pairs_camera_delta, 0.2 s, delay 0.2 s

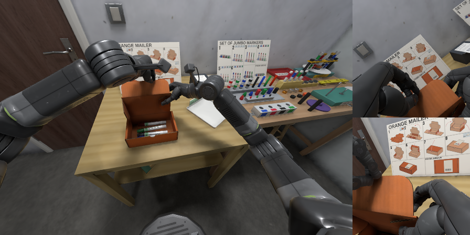R -59 -84 531, -79 52 32, -19 -71 68, 33, tips 15 19 125, 24 67 125, 6 67 126, -10 40 66, -21 39 59. L -99 -144 455, 7 31 95, -2 95 -31, 0, tips 16 -46 122, 24 -58 126, 6 -59 125, -10 -41 62, -22 -39 56. Base. Head -12 36. Camera 1269, 3 -70 -71

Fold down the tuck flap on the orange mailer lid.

R: position x=+19 y=-1 z=+2 rotation rx=+0.0 ry=+0.1 rz=+0.1 grip=-21 thumb thumb_x=+1 thumb_y=+14 thumb_z=-2 index index_x=+0 index_y=+0 index_z=+0 middle middle_x=+0 middle_y=+0 middle_z=+0 ring ring_x=+0 ring_y=+0 ring_z=-1 little little_x=+0 little_y=+0 little_z=-1 | L: position x=+1 y=+5 z=+4 rotation rx=-0.9 ry=-0.1 rz=+0.4 thumb thumb_x=+0 thumb_y=-1 thumb_z=-1 index index_x=-1 index_y=+7 index_z=-2 middle middle_x=+1 middle_y=+3 middle_z=-2 ring ring_x=+0 ring_y=+0 ring_z=+0 little little_x=+0 little_y=+0 little_z=+0 | base forward=+0 left=+0 turn_left=+0.0 | head pan=+0.1 tilt=+0.0
